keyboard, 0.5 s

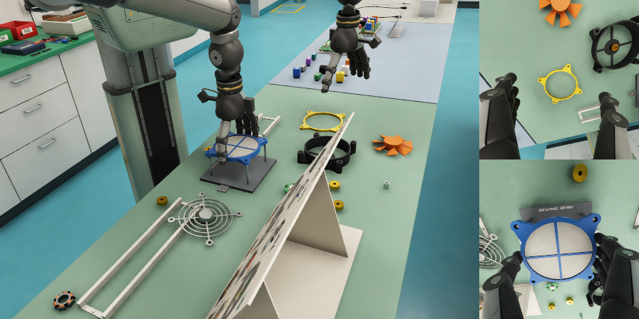R -46 492 830, 1 100 1, 47 -1 88, 116, tips 0 -68 145, 23 62 147, 0 66 147, -23 62 148. L 259 419 1025, 0 100 0, -79 0 -62, 126, tips 0 76 145, 23 -74 147, 0 -74 147, -23 -74 147. Base. Camera 573, -4 54 84, 100 8 0

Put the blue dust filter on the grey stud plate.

R> d1 f14 s1 x15 thumb 0 3 0 index 0 -1 0 ring 0 -1 0
